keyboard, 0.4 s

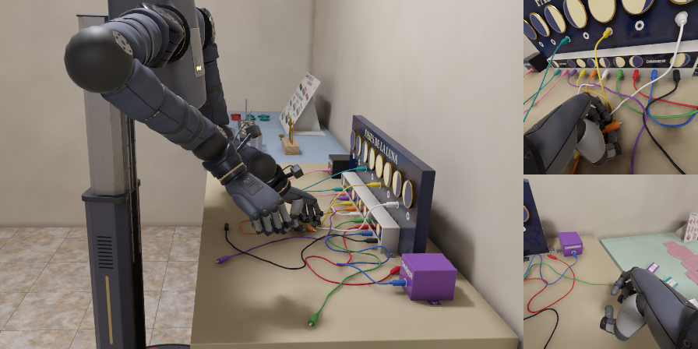R 35 421 978, 24 94 25, 71 0 -70, 10, tips 18 29 106, 18 65 108, 6 43 74, -10 40 66, -21 39 59. L 143 557 1301, 23 94 -26, -73 0 -68, 10, tips 17 -29 107, 18 -65 108, 6 -43 75, -10 -40 66, -21 -39 59. Base. Camera 558, 1 30 96, 100 -2 0

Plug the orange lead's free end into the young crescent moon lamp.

R> x1 L> f1 x7 thumb 0 -5 0 index 0 5 0
